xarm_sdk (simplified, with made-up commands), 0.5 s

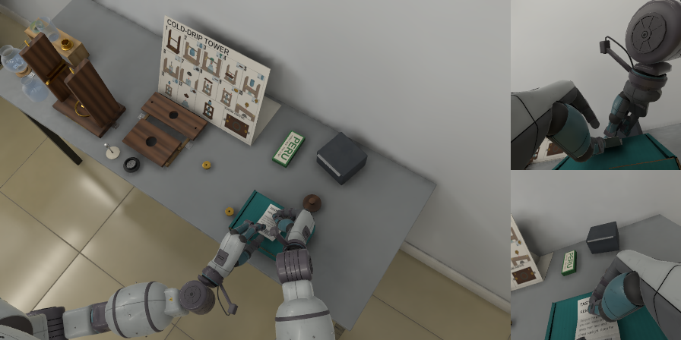R 685 -116 86, 19 72 -67, 88 -42 -21, 0, tips 21 48 154, 26 62 154, 9 56 79. L 599 -93 122, 80 -28 -54, -59 -15 -80, 8, tips 21 -37 153, 24 -77 155, 9 -54 93. Base. Camera 290 -377 1461, 33 26 -91, 46 -88 -9
right.set_servo_cartesian([684.8, -116.3, 86.1, -162.5, -45.6, 51.6])
right.set_gripper_position(0)
right.move_thumb(21.2, 47.9, 153.9)
right.move_index(25.6, 62.1, 154.1)
right.move_middle(8.8, 55.9, 78.7)
left.set_servo_cartesian([599.4, -92.9, 122.3, -123.9, -16.5, -98.7])
left.set_gripper_position(59)
left.move_thumb(21.5, -37.3, 152.7)
left.move_index(23.8, -77.4, 154.5)
left.move_middle(8.8, -54.5, 92.9)
base.move(0.0, 0.0, 0.0)

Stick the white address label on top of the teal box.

right.set_servo_cartesian([685.2, -116.2, 77.3, -162.5, -45.0, 51.6])
right.set_gripper_position(3)
right.move_thumb(22.0, 60.5, 150.2)
right.move_index(27.2, 55.6, 151.6)
right.move_middle(8.9, 55.5, 78.2)
left.set_servo_cartesian([602.2, -92.6, 120.2, -124.0, -16.5, -98.7])
left.set_gripper_position(54)
left.move_thumb(21.7, -37.5, 152.7)
left.move_index(23.8, -77.1, 154.5)
left.move_middle(8.8, -53.8, 92.9)
